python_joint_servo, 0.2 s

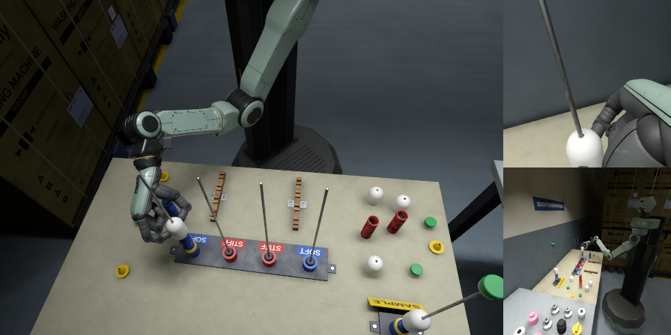R joints 86 35 89 42 -87 17, 324 -634 180, 67 21 -71, 28 -96 -3, 20, tips 22 29 129, 23 82 130, 8 54 76, -13 51 67. Torso joints 488. Base. Camera 712 -630 888, -48 28 -83, 60 79 -8
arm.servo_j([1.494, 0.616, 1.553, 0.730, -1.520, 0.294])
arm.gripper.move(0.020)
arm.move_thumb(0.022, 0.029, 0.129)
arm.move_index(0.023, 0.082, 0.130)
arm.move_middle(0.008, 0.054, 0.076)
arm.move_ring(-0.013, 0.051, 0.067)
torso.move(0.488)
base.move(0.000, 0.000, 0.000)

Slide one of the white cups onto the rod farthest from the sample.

arm.servo_j([1.494, 0.590, 1.527, 0.729, -1.480, 0.260])
arm.gripper.move(0.005)
arm.move_thumb(0.022, 0.035, 0.126)
arm.move_index(0.024, 0.075, 0.128)
arm.move_middle(0.008, 0.053, 0.076)
base.move(0.000, 0.000, 0.001)
